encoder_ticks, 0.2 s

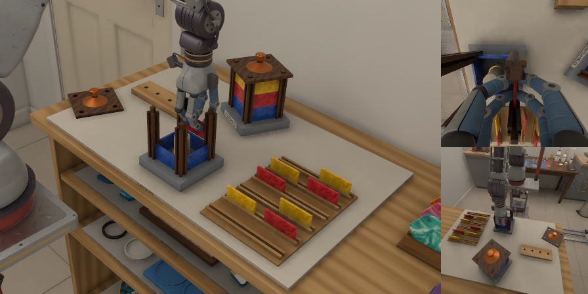R joints 2 35 116 0 29 -4, 700 -14 977, 0 0 -100, 100 3 0, 0, tips 19 -6 147, 18 10 146, -18 8 146, -18 -7 146. Torso joints 533. Camera -44 -733 1624, 62 54 -57, 68 -73 5
2068,2448,3367,2053,2381,2003,0,19,-6,147,18,10,146,-18,8,146,-18,-7,146,533

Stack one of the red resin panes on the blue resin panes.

2068,2456,3367,2052,2371,2003,0,19,7,141,18,-6,139,-18,-7,139,-18,8,139,534
